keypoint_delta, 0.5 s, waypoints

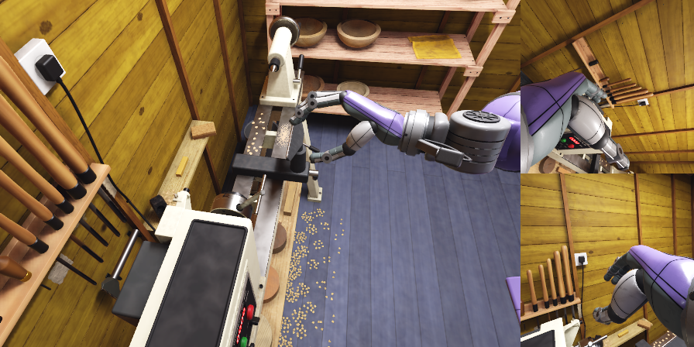R 55 365 344, -84 55 -6, -40 -53 75, 52, tips 15 16 124, 21 82 126, 4 84 125, -12 86 122. L -26 332 -124, -5 -9 99, 94 -34 1, 96, tips 15 12 123, 21 -106 124, 4 -106 125, -13 -107 122. Camera 1672, -5 79 61, 100 6 0

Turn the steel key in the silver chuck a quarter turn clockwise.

R427539496611573528540572487t500492500i500503500m500500500r500500500 L500500500
